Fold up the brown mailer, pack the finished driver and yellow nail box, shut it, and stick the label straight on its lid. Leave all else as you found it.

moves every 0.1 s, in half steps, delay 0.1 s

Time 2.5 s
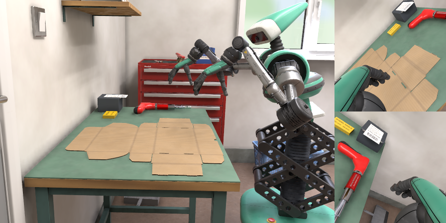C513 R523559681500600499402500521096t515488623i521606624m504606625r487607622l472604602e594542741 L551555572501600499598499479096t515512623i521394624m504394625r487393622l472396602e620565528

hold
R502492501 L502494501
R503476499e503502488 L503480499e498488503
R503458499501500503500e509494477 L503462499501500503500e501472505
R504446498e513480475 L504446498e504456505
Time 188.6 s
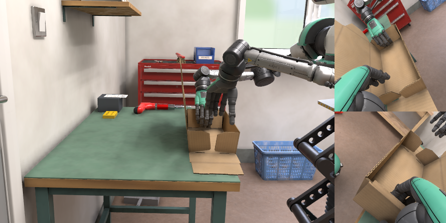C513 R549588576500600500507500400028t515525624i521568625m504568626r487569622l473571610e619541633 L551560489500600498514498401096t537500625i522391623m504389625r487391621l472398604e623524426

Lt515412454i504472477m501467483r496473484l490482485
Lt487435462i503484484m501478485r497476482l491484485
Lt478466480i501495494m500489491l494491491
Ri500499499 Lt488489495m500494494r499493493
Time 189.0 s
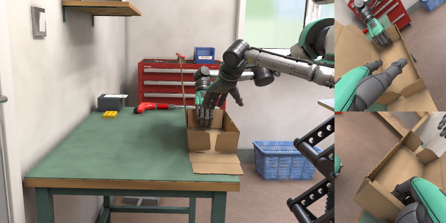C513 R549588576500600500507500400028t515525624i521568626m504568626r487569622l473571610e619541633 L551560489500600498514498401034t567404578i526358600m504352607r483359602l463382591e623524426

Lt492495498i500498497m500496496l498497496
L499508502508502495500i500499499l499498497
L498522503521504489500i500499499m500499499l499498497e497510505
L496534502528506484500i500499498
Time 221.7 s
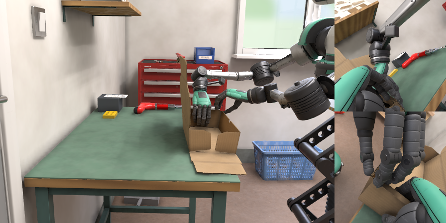C513 R546589578500600500508500400003t516537623i522556624m503555625r488555621l472554609e617541631 L565573578449580531568560458017t515469624i521437626m504437625r488436622l472435609e602540467

Lt499499499
Rt502532484i499484493r501496498
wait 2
L503508499499500495500t499500500i500499500m501513495r500499500l500498500
L504492500t500507500i500493500m501507496r500493500l500493500
L505482503495496490500t500514500i500488500m501503496r500490500l501489500
L505478503491490483500t501516500i500486500m500486501r500486500l500487500e485484521
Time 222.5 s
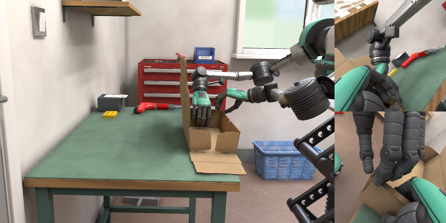C513 R546589578500600500508500400003t516537623i523556624m503555625r488555620l472554609e617541631 L565573578450581530569558457019t514473624i521433626m505444622r488432622l472430610e601540468

L507482504488484477500i500490500m499481503l500490500e483484532
L506488506488482474500t500505500m499483503e485488540
Rt502531485l501499500 L503490507487482471500m500489502
L501492505485482470500
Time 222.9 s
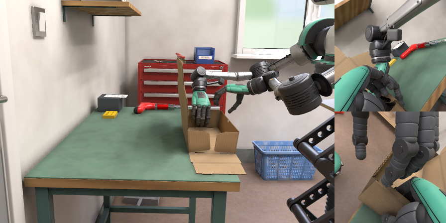C513 R546589578500600500508500400003t516537623i523556624m503555625r488555620l472554609e617541631 L567570579462590519582543462049t515486624i521421626m504424625r488421622l472419610e598537475

L501492505485482470500m500498500
Rl501498499 L500494504488482469500
L498496503491482469500
L497498505491484469500
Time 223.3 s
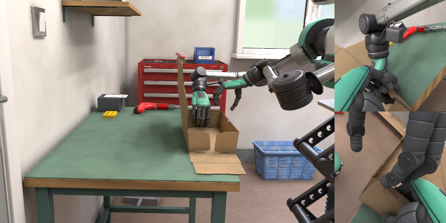C513 R546589578500600500508500400003t516537623i523555624m503555625r488555620l473553609e617541631 L567569579481598507593520470051t515486624i521421626m504421625r488421622l472418610e597536484

L497498505492484472500
L498498503493486477500e496488533
L499502502495490485500
L499504502
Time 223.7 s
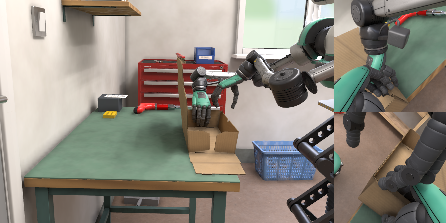C513 R546589578500600500508500400003t516537623i523555624m503555625r488554620l473553609e617541631 L567569580500600500598500480051t515486624i521421626m504421625r488421622l472418610e597535491

hold
hold
hold
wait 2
R503498499
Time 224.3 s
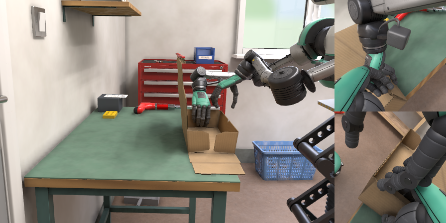C513 R546589578500600500508500400003t516537623i523555624m503555625r488554620l473553609e617541631 L567569580501600499598499481051t515486624i521421626m504421625r488421622l472418610e597535491

R503496499
R503498499
hold
Rt501531485i497483492r500495498
Rt500528487i497486494m501491496
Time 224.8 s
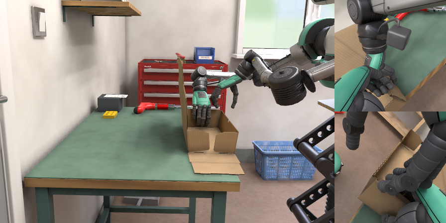C513 R546589578500600500508500400003t516537623i523556624m503555625r488554620l473553609e618541632 L567569580501600499598499481051t515486624i521421626m504421625r488421622l472418610e597535491

Rt499522492i498489496m501494498r501496498
Rt499517494i500492497
Rt499514495i501493497m501493496r501497499l499500500
Rt499512496m501493497r500498499
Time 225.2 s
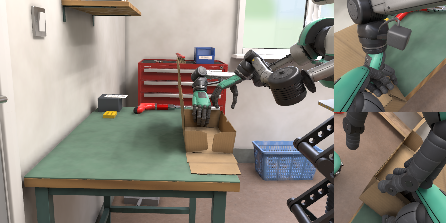C513 R546589578500600500508500400004t515536624i521556624m504555626r488554620l472553609e618541632 L567569580501600499598499481051t515486624i521421626m504421625r488421622l472418610e597535491

Rt499511496m501494497
Rt498510497i500495499m501495498r500499499l501500500
Rt498510497m500496498
Rt498509497i499496499
Rl500501500 L498500499
Rr500500499 L498506496
Rt499509497r500500499 L500512493
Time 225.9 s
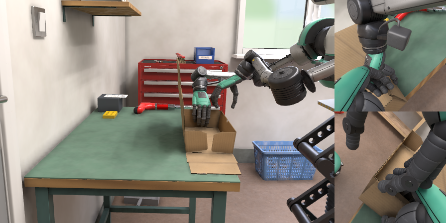C513 R546589578500600500508500400005t514535624i520556625m504555626r488554620l473553609e618541632 L567569580501600499598499481051t515486624i521421626m504421625r488421622l472418610e597535491

Rr500501500 L501514494
Rl500501500 L501512498
Rr500503502 L501516498
L501520498
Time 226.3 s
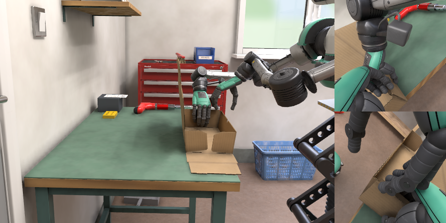C513 R546589578500600500508500400005t514535624i520556625m504555626r488555620l473554609e618541632 L567571579500600500598500481050t515486624i521421626m504422624r488421622l472418610e597536490

L501524498m500497502
L502528497m500496503
L502532497
L500536496499500495500m499493505
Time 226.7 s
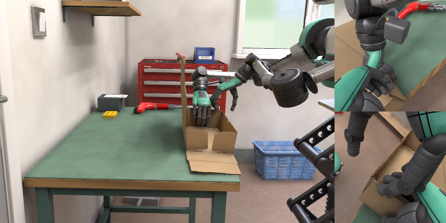C513 R546588578500600500508500400005t514535624i520556625m504555626r488557621l473555609e618541632 L567572579498600500598502481048t515486624i521421626m504426622r488421622l472418610e598537490

Lm499491506
L500532496m499488508
Lm499485508
Lm499483509
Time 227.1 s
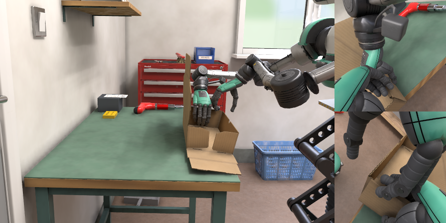C513 R546588578500600500508500400005t515535624i520556625m504555625r488557621l473555609e618541632 L567573579498600500598502481046t515486624i521421626m504429621r488421622l472418610e598537489

Lm499481509
Lm499480508
hold
L498532496m499478507
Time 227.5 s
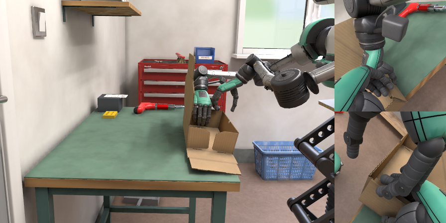C513 R546588578500600500508500400005t514535624i520556625m504555625r488557621l473555609e618541632 L567572579497600500598503481047t515486624i521421626m504428622r488421622l472418610e598537489

L498526496
L499520497m499477507
L499514497m499478506
L499510497m499480505
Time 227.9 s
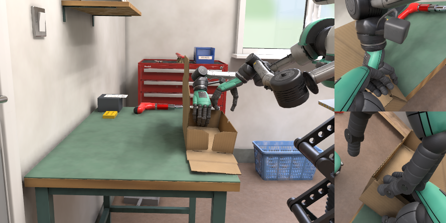C513 R546589578500600500508500400005t514535624i520556625m504555626r488557621l473555609e618541632 L567571579498600500598502481050t515486624i521421626m504422625r488421622l472418610e597536490

L499504497
L499494497
L502480497m499487501
L507468497m500493500
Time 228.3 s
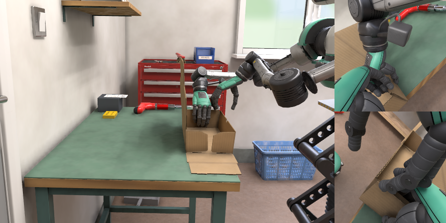C513 R546589578500600500508500400005t514535624i520556625m504555626r488557621l473555609e618541632 L567570579500600499598500481058t515486624i521421626m503406629r488421622l472418610e597536490

L508474498m500506499
L505488499m501513498
Lm501514498
R500500500 Lm501510498
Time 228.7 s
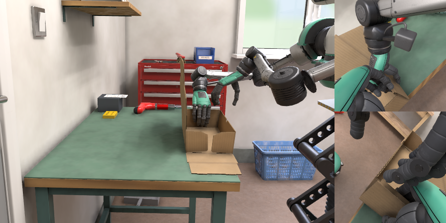C513 R546588578500600500508500400005t514535624i520556625m504555626r488557621l473555609e618541632 L568566578501600500598499481054t515486624i521421626m504414627r488421622l472418610e597535490

Rt501512496i500494497r500499500l500501500 L502496497
Rt503523491i500488495m501493497r500498499 L514476469m500502499e494490471
Rt505533485i500483492m501490495r500496499l500499500 L524456437500504500500
Rm501489495r500497499l500499500 L520464409500512500500
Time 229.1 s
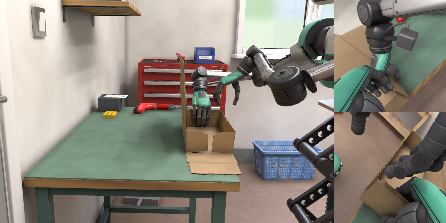C513 R546588578500600500508500400004t514537624i521556624m504555626r488556621l473555609e618541632 L570563574501600500598499481051t515486624i521421626m504421626r488421622l472418610e596533484

Rt504532484i498481491m500488494 L512488395499522497500
R505500499r500498499 L504502388499528497500
R507500500 L502504389499528497500e536492367
R512500500 L503502390498528499500e546482369
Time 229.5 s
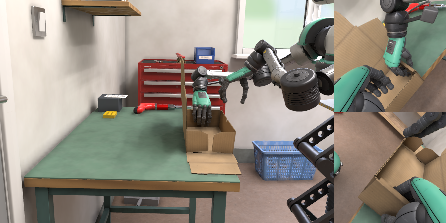C513 R546589578500600500508500400003t517537624i526555624m503554626r488554620l473554609e618541632 L572560553501600500594499465051t515486624i521421626m504420625r488421622l472418610e601534459

R512500500 L505502391498528499500e559476375
R512498500 L507502392501528498500
R512498500 L511502392501528498500
R512500500 L514502392500528500500
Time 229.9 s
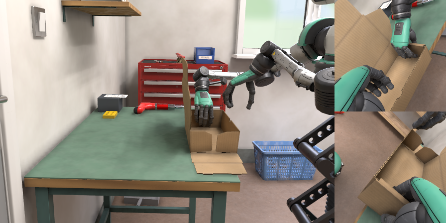C513 R549588578500600500508500400003t517537624i526555624m503554626r488554620l473554609e620541634 L573560531501600500585499447051t515486624i521421626m504420625r488421622l472418610e616528434

R512500500 L516502393498528499500
R511500502t501533483i494481490m502488494r500498499 L516500393498528499500
R511500502 L514500392500528500500
R510498499 L514502392501528498500
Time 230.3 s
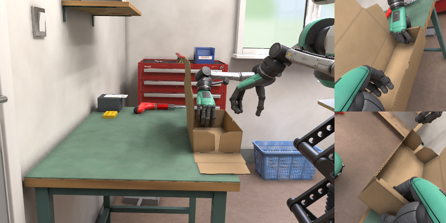C513 R551589578500600500508500400003t516537624i521556624m504555626r488555620l473554609e622542635 L577560509501600499572498431051t515486624i521421626m504420625r488421622l472418610e637514416

R510498499t502532484i501482492r501497499 L513502398501524498500
L507500434500516500500
hold
hold
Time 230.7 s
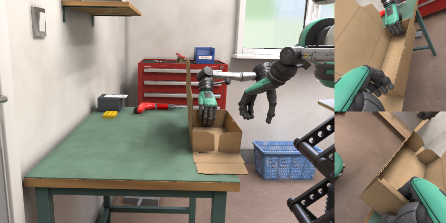C513 R553588578500600500508500400003t515537624i516556624m505555626r488554620l473554609e622542636 L579560492500600499561499421051t515486624i521421626m504420625r488421622l472418610e650504412

hold
L500500500
Lt516492501i501490500m500496501r500499500
Rt501532484 Lt541472494i502468494m500482502r499488501l499496499
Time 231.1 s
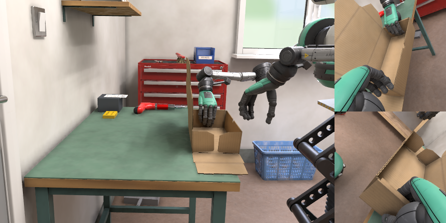C513 R552588578500600500508500400003t515537624i517556624m505555626r488554620l473554609e622542636 L579561492501600499561499421051t515486624i521420626m504420626r488421622l472418610e649504412

Lt552450478i504453485m500449493r497466497l496487496
Lt537435461i505451474m500442484r496450486l491472487
Lt497433454m500455480r496457482l491471484
Lt484456468i502486488m500479486r497469479l493475482
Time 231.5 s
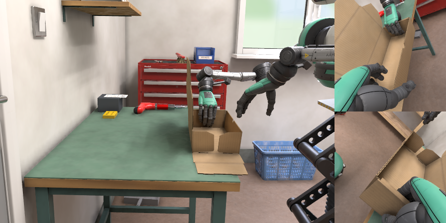C513 R552588578500600500508500400003t515537624i517556624m505555626r488554620l473554609e622542636 L579561492501600499561498421047t574428596i526367607m504364617r484378615l466398602e649504412

Lt487482486i501494494m500490491r499486489
Lt494496497m500493493r500493493l498493493
Lt498499500r500497497l499497496
Rt501531485i503481492
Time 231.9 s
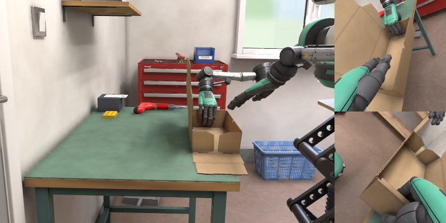C513 R552588578500600500508500400003t515537624i517556624m505555626r488554620l473554609e622542636 L579561492501600499561499421029t557397574i527357597m504348603r483356599l461379587e649504412

Lt499500501r500499499
hold
hold
Le502504501
Lt500500499
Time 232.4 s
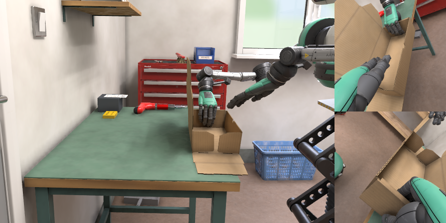C513 R552588578500600500508500400003t515537624i517555624m505555626r488554620l473554609e622542636 L579561492501600499561499421030t555396575i527357597m504347602r482355597l460378585e649504412

Rt500532485i503481491 Le502504501
Le502500501
Re501498498 L503500499e503520502
Lt500499500e502530504
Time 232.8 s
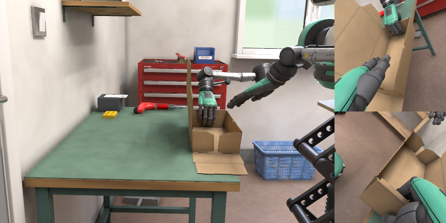C513 R552588578500600500508500400003t515537624i519556624m505555626r488554620l473554609e622543636 L579561492501600499561499421030t555396574i527357597m504347602r482355597l460378585e649505412

Le508542502
Le509554505
Le508568510
Lt501501500e507580516
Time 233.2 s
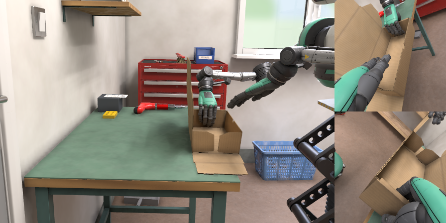C513 R552589578500600500508500400003t515537624i519556624m505555626r488554620l473554609e622543636 L579561492501600499561499421029t555396574i527357597m504347602r483355597l460378585e651515413

Le507588523
Rt499518493i501489496m500493497r500499500 L502510489502500501500t500501500e520588529
R501500498t500502500i500499500m500499500r500499500 L503532464505500503500e552584529
Rt500499500i500501500m500501500r500501500l500501500 L506550440509502505500e579568527
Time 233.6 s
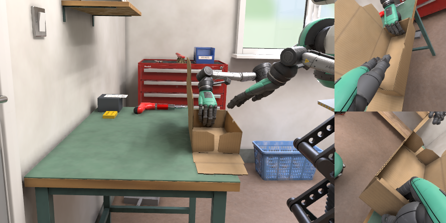C513 R552588578500600500508500400004t515537624i520556625m505555626r488554620l473554609e622542636 L579562491500600500561500421030t556397574i527357597m504347602r483355597l460378585e657533418

R502500497t499499500i499501500m500502500r500502500l500502500 L506564424509502508500t499499500
R500498496t499499499i499502499m500502499r500503500l500503500 L504570416510502511500
R500490496t499499499i500503499m500503499r500503500l500503500 L506574413511500509500
R500476496t500493499i500509500m500509499r500509500l500510500 L506574413511500509500t501500500
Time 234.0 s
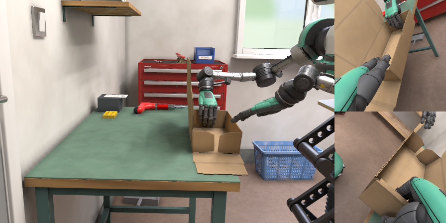C513 R552588577500600500508500400009t515533625i519558624m505557626r488556620l473557609e622543636 L580575475494599508560510421029t555396574i527357597m504347602r483355597l460378585e675543425

R500450496t500487500i501515501m500513500r500510501l500512501 L505574414511502509500t501500500
R499426497t500484500i501518501m499517500r500514501l499516501 L505574414511502509500
R499414495t500484500i501518500m499515500r500516501l500515501 L520572428514498511500
R496416488500502500500t500484500i501517500m499517500r499520501l499520499 L541570448515492514500t501501500
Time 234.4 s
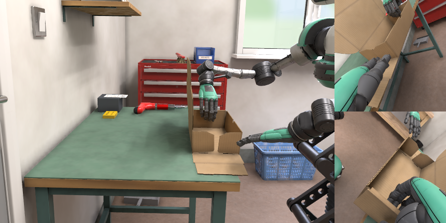C513 R552577577500600500508500400040t515520624i520576625m505573625r488570621l472572610e620539637 L581590458488598518559521422029t556396574i527357597m504347602r483355597l460378585e683549432

R483440459502506501500t500483500i501517500m500518500r500516501l501517498 L563570473516486517500
R467468426503512499500t500482500i501517500m500519500r500517500l501515496e456484457 L574572493516482517500t499500500
R470496402503516499500t500484500i500513500m500518500r500519499l501513495 L555586510518482516500t499500500
R480512397502516501500t500487499i500508500m500513500r500514499l500510496 L523598521517484515500
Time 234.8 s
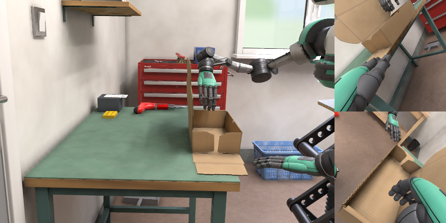C513 R548566566500600501502501400084t515498624i521598625m504596626r488592622l473594607e613536629 L593605454474593528563538432030t556396574i527357597m504347602r483355597l460378585e697555447

R490542412497512501500i500505499r500509499l500506497 L485576528512488512500
R495568434r500505500l499504498 L456536530504492505500
R499590455495504501500 L440506529500494500500
R500598465492502502500 L438498526500494500500
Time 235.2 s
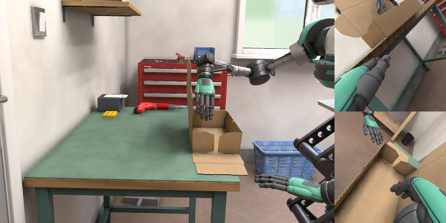C513 R546576549501600500495501400096t515488623i521605624m504606626r488606622l473602604e611541621 L589618459466588532565547440030t555396574i527357597m504347602r483355597l460378585e691562454

R499572478l500502499 L456498518
R501532491 L481498507
R501504498
R502500501
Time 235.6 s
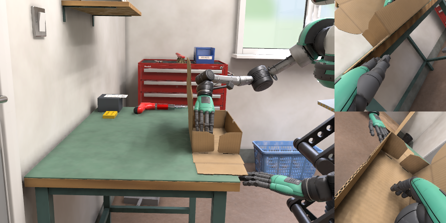C513 R546588545500600497494497400096t515488623i521606624m504606626r488607622l472604602e613545618 L581618462465588531567547442030t555396574i527357597m504347602r483355597l460378585e688563454

hold
hold
R500512500
R500524500 L500498500
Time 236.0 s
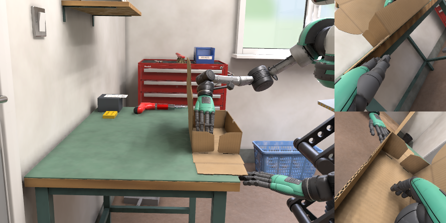C513 R546588545500600497494497400096t515488623i521606624m504606626r488607622l472605602e613545618 L581617462465588531566547442030t555396574i527357597m504347602r483355597l460378585e688563454

R500526500 L500488500498500499500
R500518500 L498476499497500498500
R502518501m499501500 L496462500498500496500
L492450498496504495500
